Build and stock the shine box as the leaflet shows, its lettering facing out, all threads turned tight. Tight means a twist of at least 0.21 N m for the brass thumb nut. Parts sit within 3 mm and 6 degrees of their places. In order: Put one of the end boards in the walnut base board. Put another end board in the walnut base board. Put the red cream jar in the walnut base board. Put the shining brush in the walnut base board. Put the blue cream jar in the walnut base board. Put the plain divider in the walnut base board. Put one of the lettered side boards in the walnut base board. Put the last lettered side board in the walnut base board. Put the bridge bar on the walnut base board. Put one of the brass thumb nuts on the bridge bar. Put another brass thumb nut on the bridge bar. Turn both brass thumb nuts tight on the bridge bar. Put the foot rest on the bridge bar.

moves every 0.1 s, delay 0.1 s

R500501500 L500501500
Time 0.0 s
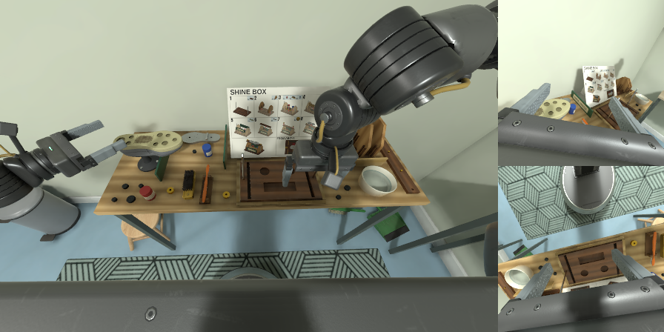C553 R535596309500600500400500499110e594518320 L408581339561511578579500438110e338544237

R500499500 L500499500
R500493500e501489499 L500493500e500490499
R500486500e501481499 L500485500e500482499
R501478500e501474498 L500478499e500475499
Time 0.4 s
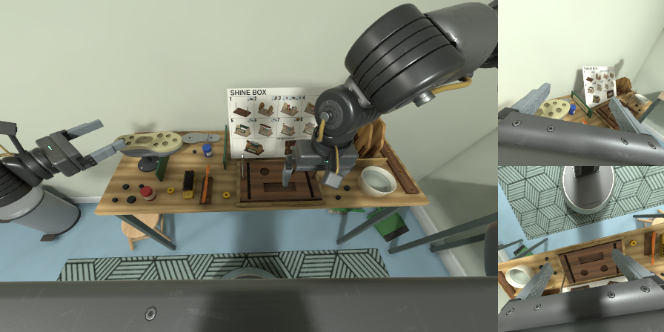C553 R535596309500600500400500499110e594518320 L408580339561511578579500438110e338544237

R501473499e502471497 L501473499e501471498
R500473500e501471497 L501473499e501471498
R500478500e501474498 L500477500e500475498
R500479500e501474498 L500479500e500476498
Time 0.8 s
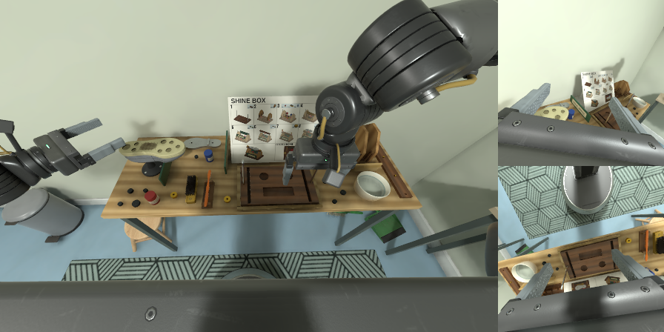C553 R535594309499600500400499500110e595518320 L408579339561511578579500438110e338544237

R500480500e501475499 L500480500e500476499
R500478500e501475499 L500479500e500475499
R500479500e500475499 L500478500e500475499
R500479500e500475499 L501479500e500476499
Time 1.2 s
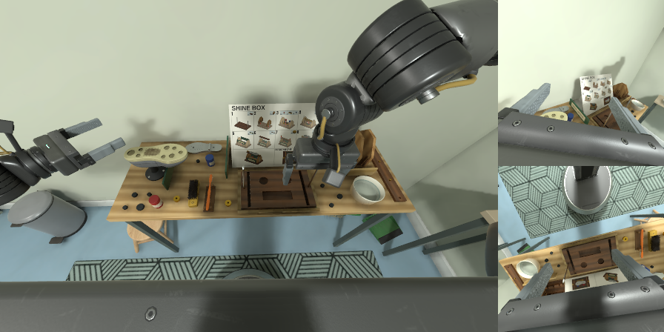C553 R535594309499600500400500499110e595518320 L408579339561511578579500438110e338544237

R500483500e500477500 L501483500e500478500
R500489500e500484501 L500489500e500483501
Re501492501
hold
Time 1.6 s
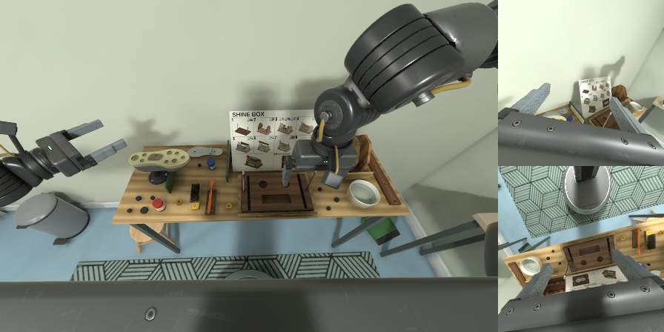C553 R535596309500600500400500499110e594518320 L408580339561511578579500438110e338544237

hold
hold
hold
B500500502
B500500507
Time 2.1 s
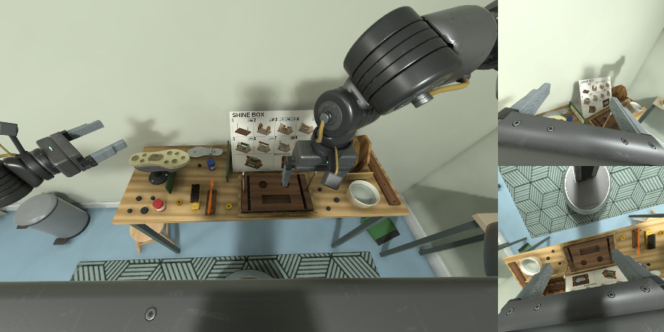C553 R535596309499600500400499499110e594518320 L408581339561511578579500438110e338544237

B500500515
B500500525
L499501499 B500500533
L498501498 B500500541
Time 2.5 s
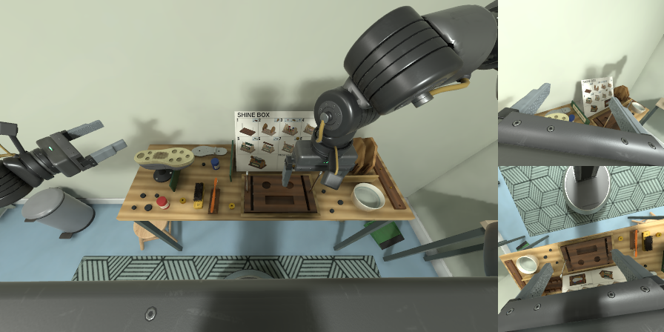C553 R535596309499600500400499499110e593518321 L408581339561511578579500438110e337543235

B500500548
B500500555
B500500561
R499501500 B500500566
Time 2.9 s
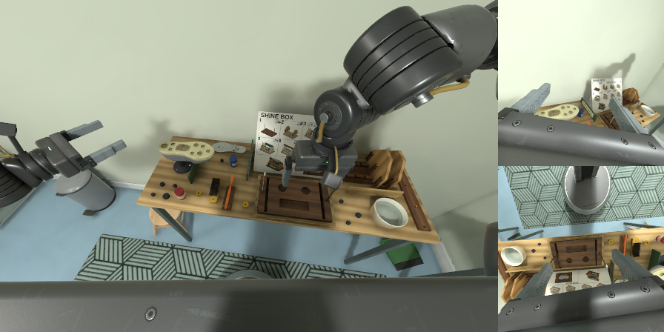C553 R535596309500600500400500499110e592518323 L408581339561511578579500438110e337543233

B500500571
L499501499 B500500574
B500500578
B500500580
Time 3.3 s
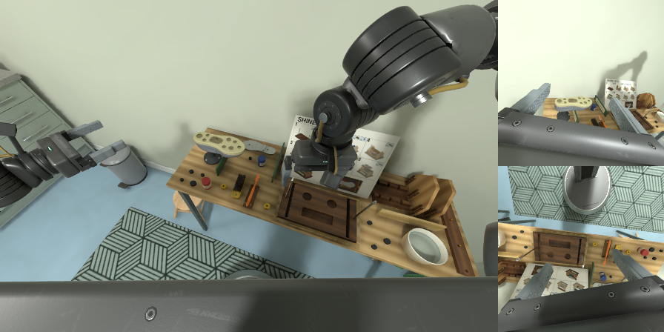C553 R535596309500600500400500499110e591518323 L408581339561511578579500438110e337543232

B500500582
B500500582
B500500581
B500500578
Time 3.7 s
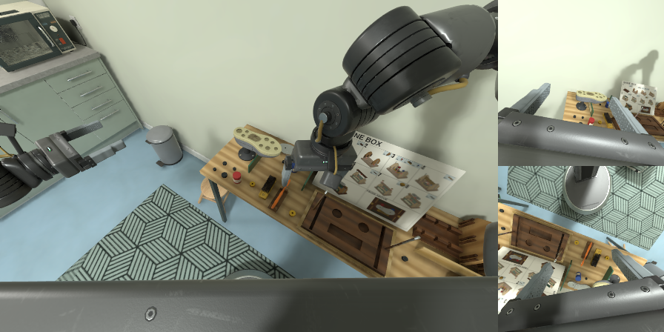C553 R535596309500600500400500499110e594518320 L408581339561511578579500438110e338543237

B500500577
B500500574
B500500569
B500500563
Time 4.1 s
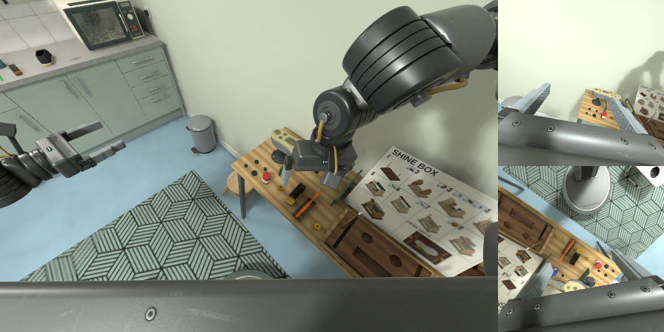C553 R535596309500600500400500499110e594518320 L408581339561511578579500438110e338543237

L501501500 B500500557
B500500551
B500500544
L501501500 B500500536
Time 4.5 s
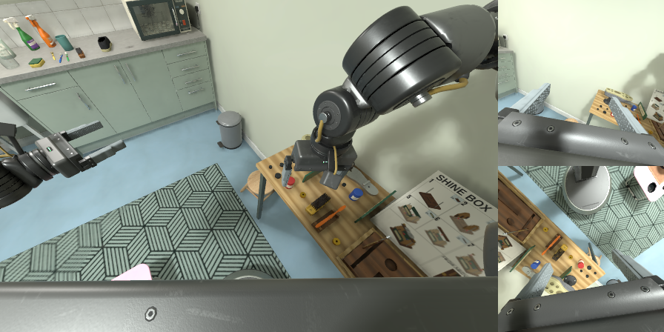C553 R535596309500600500400500499110e594518320 L408581339561511578579500438110e338543237

B500500528
R502501500 L502501501 B500500520
B500500511
B498500503
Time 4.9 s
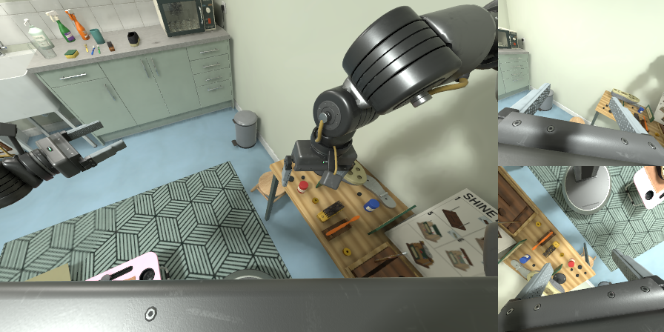C553 R535596309500600500400500499110e594518321 L408581339561511578579500438110e338543237

B490500497
B478500491
B466501487
B455501483
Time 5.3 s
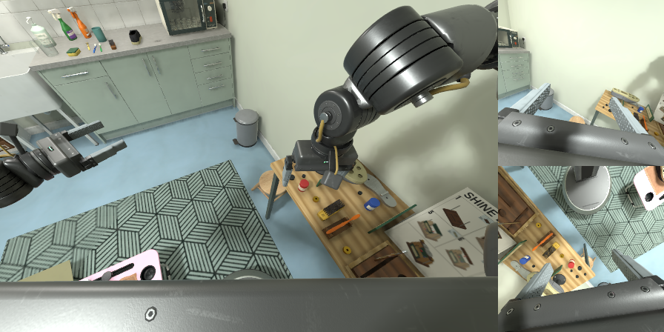C553 R535596308500600500400500499110e594518318 L408581339562511578579500438110e338543235

R501499493 B447501482
B441501480
L500501499 B438501478
L500502501 B437501478
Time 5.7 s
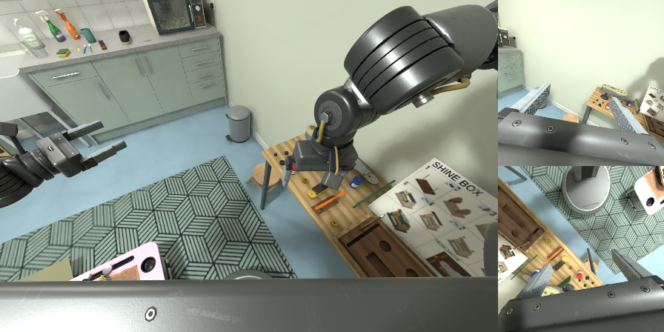C553 R535596309500600500400500499110e594518321 L408581339561511578579500438110e338543237

B441501479
L500501501 B446501481
B455501484
B465501488
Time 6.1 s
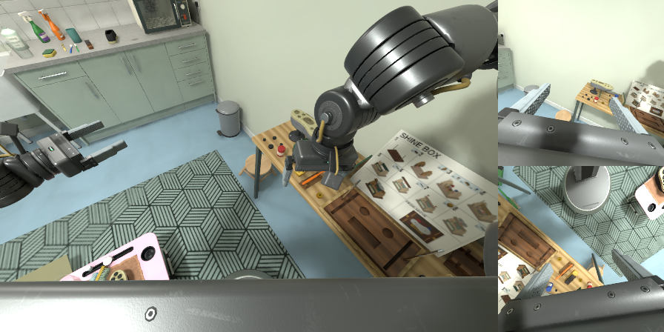C553 R535596309500600501400500499110e594518321 L408581340561511578579500438110e338544238

B476500492
L499503504 B489500498
B500500495
B508500485
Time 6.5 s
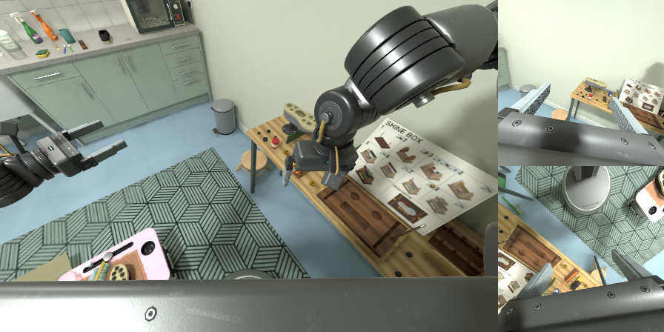C553 R535596309499600501400499499110e594518321 L408580340561511578579501438110e338544238

B513500472
L503502503 B517500461
R503502501 B520499451
L503501501 B524499442
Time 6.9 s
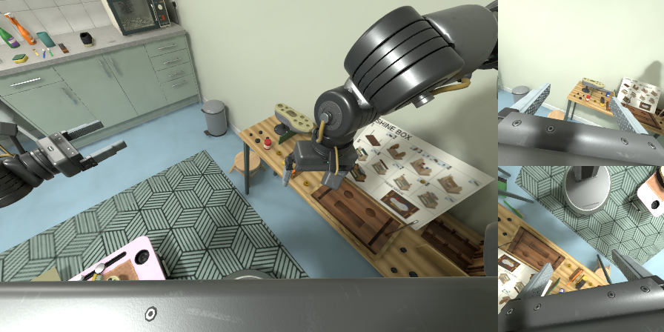C553 R536596309500600500400500499110e597518320 L408581339561511578579500438110e339544241

B528498435
R501502501 L501501502 B531498430
B532498426
B533498424
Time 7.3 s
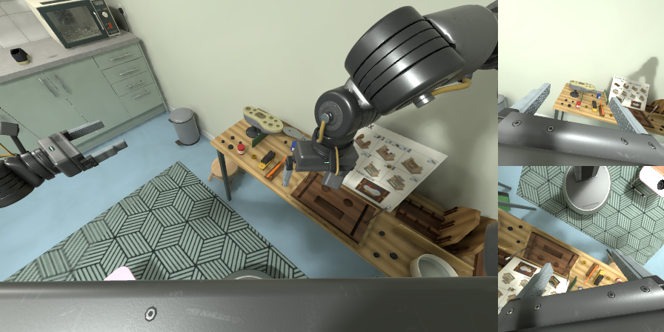C553 R536596309500600501400500499110e595518321 L409581340562511578579500438110e338544238

B533498423
B532498426
B531498428
B529498434
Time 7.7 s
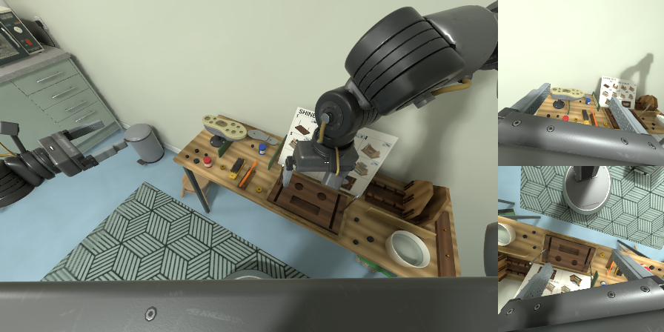C553 R536596309500600500400500500110e595518320 L409581340562511578579500438110e338544237

B526498442
B522499450
B517499462
B512499472
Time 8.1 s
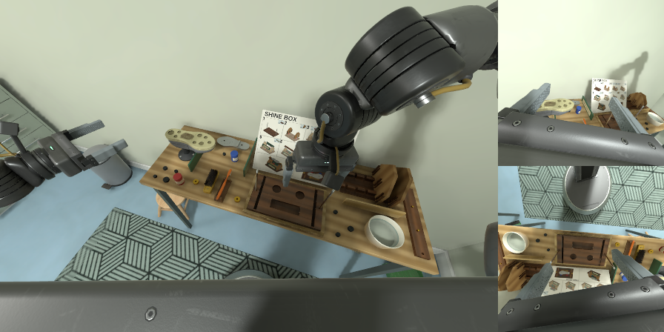C553 R536596308500600500400500499110e596518319 L409581339562511578579500438110e338544240

R499500497 L499500496 B507499483
R498500498 L498500496
hold
L498501498
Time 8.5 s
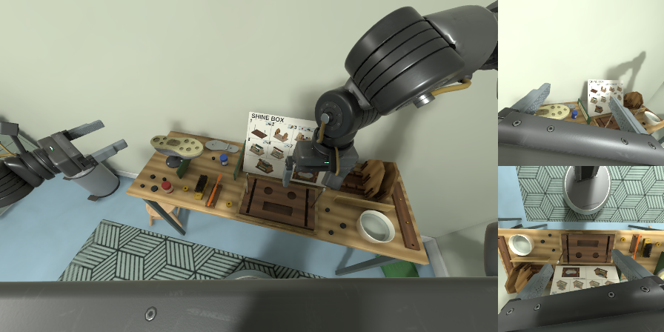C553 R535596309499600500400499499110e594518320 L408581339561511578579500438110e337544237

hold
hold
hold
hold
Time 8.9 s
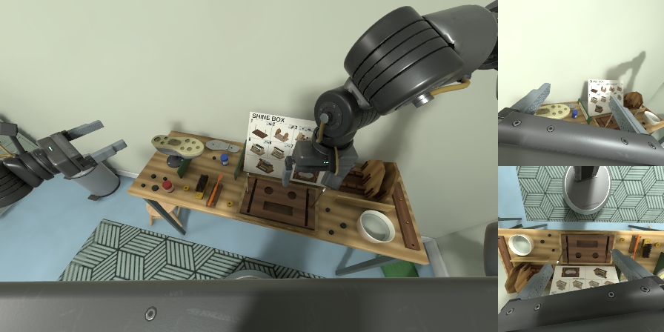C553 R535596309500600500400500499110e594518321 L408581339561511578579500438110e338543237

hold
R503502501500503500460 B500500500
R508505504500508500460e509492493
R516508508500515500460e516489488
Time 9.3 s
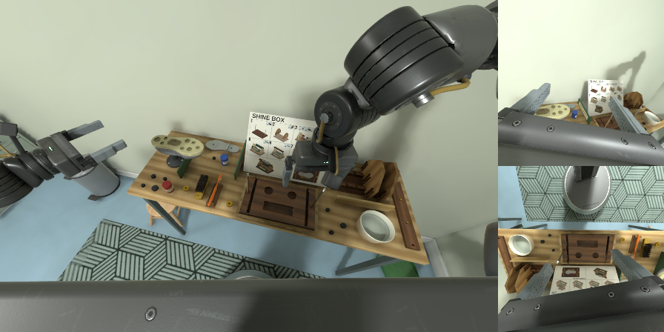C553 R536596309500600500400500501110e595518320 L408581339561511578579500438110e338543237

R523511511500521500460e522486484
R529513513500527500460e526485481
R533515515500531500470e526485479
R534515516500532500500e528495482
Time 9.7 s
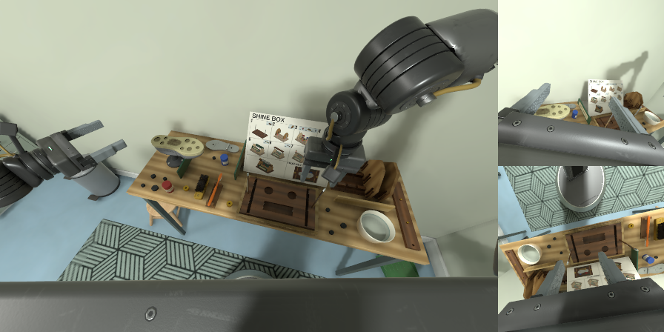C553 R544600313500600500404500528056e602514315 L408581339561511578579500438110e338543237

R534516516500532500500e529506485
R533516517500532500500
R534516517501532500500
R534516516501533499500
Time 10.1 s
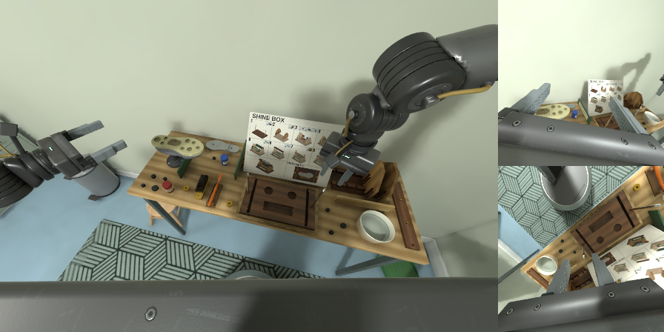C553 R557606319500600500425500567040e614516309 L408581339561511578579500438110e338544237

R534516516500533499500
R533516516500532500500
R534516516500532500500
R534516516500533500500e519510486
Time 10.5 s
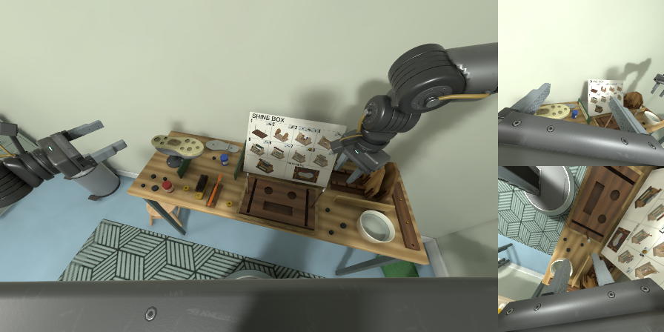C553 R569611325500600500457500590040e624523304 L408581339561511578579500438110e338544237

R534516516500532499500
R533515516501532499500
R533516516501532499500
R534516517501532500500
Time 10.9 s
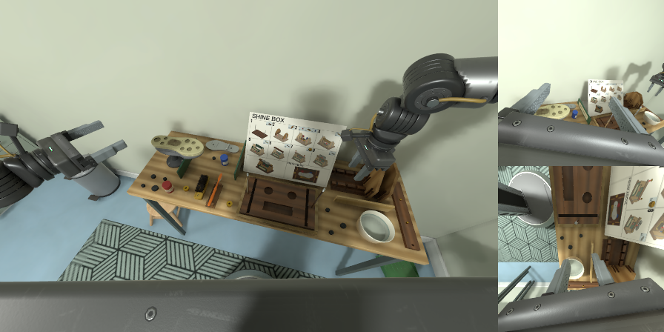C553 R583617331500600499501501600040e630529300 L408581339561511578579500438110e338544237

R534516517500532500500
R534516516500533500500
R534516516500533499500
R533516516500532499500e505507496
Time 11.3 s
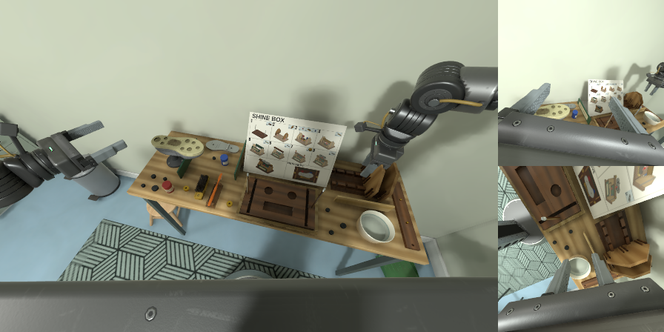C553 R598624339500600500550501587040e635535296 L408581339561511578579500438110e338544237

R533515517501532500500e503505497
R533516517501532500500e503508498
R534516516500532500500
R533516516500532499500
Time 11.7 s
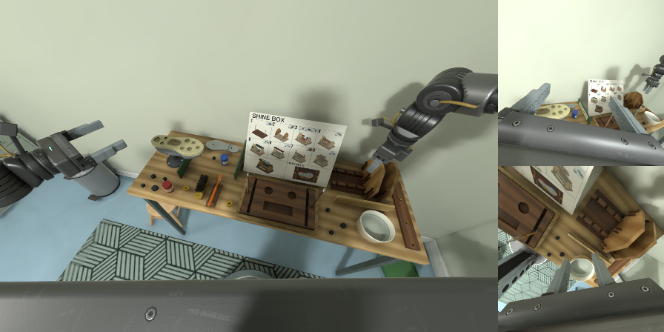C553 R612630345500600500583501556040e637538295 L408581339561511578579500438110e338543237

R533516516500532499500
R533515517501532499500
R533515517501532500500
R530514515501529500500
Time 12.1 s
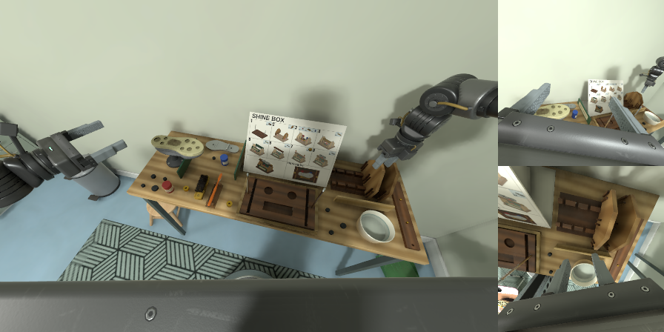C553 R624635351500600499598500520040e636544297 L408581339561511578579500438110e338544237

R526513513500525499500
R519510509500518499500
R512506506500512500500
R505503503501506500500
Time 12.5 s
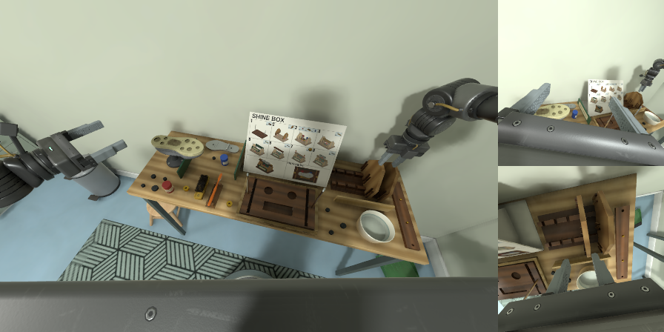C553 R636641357500600499598500479040e633549301 L408581339561511578579500438110e338544237

hold
hold
hold
hold
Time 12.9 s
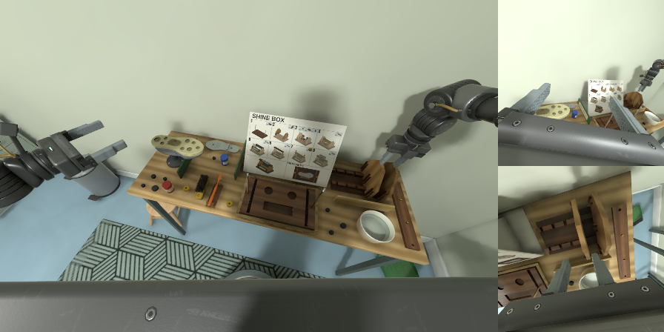C553 R638641358500600500596500473040e633550301 L408581339561511578579500438110e338544237

hold
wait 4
R501502500
hold
R500502500
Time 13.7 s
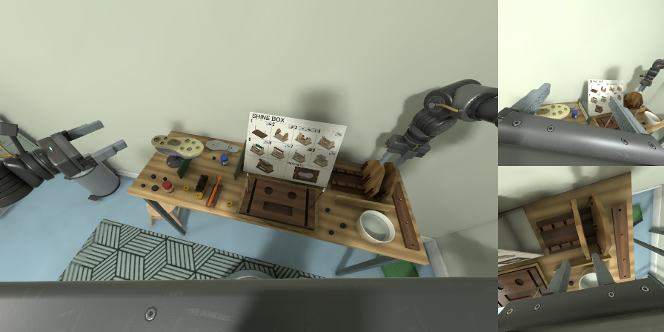C553 R638641358500600500596500473040e633550301 L408581339561511578579500438110e338544237

hold
hold
R502503501
R504507502500499500500
R506516502500498500500
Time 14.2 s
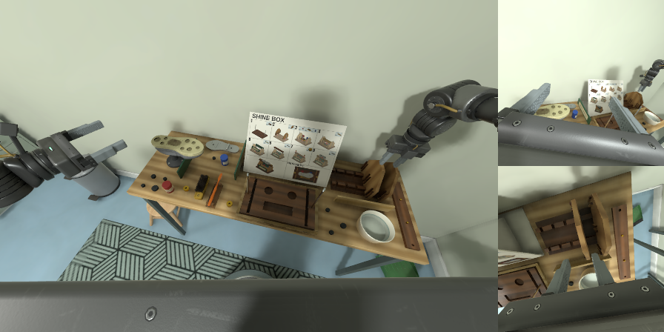C553 R638642358500600500596500474040e633550301 L408581339561511578579500438110e338544237

R507524502500498499500
R506532501
R503535501500499500500
R501533500
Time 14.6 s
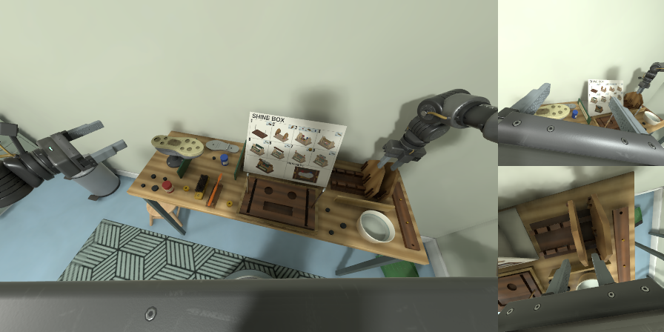C553 R640648358500600500597500476040e630555304 L408581339561511578579500438110e338544237

R500527500
R500518500
R500510500
R500505500
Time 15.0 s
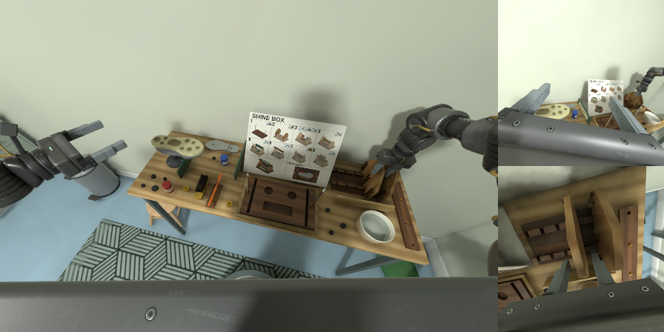C553 R640661358500600500597500476040e627562306 L408581339561511578579500438110e338544237

hold
hold
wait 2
R500501500500500500460
hold
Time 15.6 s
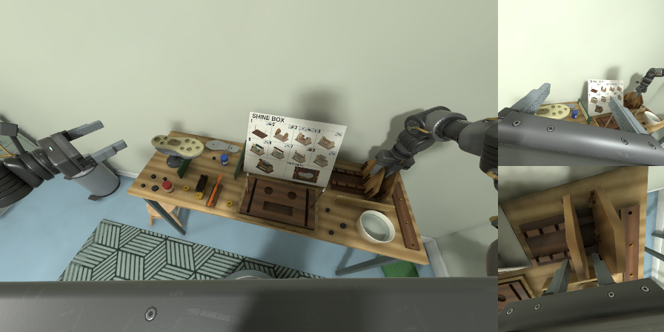C553 R640662359500600500597500476040e627563306 L408581339561511578579500438110e338544237

hold
hold
hold
hold
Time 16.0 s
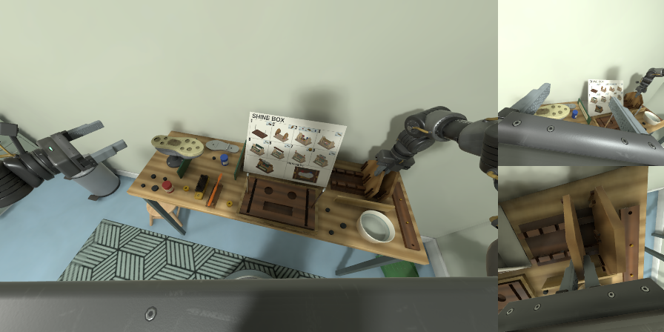C553 R640662359500600500597500476012e627563306 L408581339561511578579500438110e338544237

R500498500
R500492500
R501481500
R500469500
R500458500
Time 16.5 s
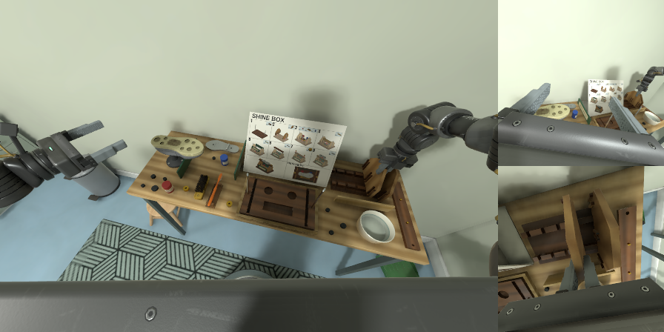C553 R640657358500600500597500476012e628561305 L408581339561511578579500438110e338544237

R498452500500499500500
R493451497500496500500
R484454493500490500500
R474458487500482500500
